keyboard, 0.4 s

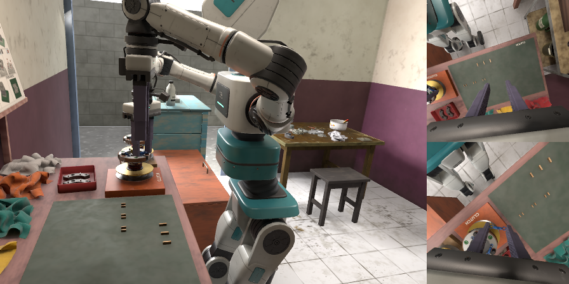R -217 352 1022, 0 100 -1, -54 0 -84, 45. L -147 191 684, 0 100 0, 10 0 -99, 44. Base. Camera 1368, 2 29 96, 100 -7 0

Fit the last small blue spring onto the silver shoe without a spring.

R> a23 r6 w50 e16 x10
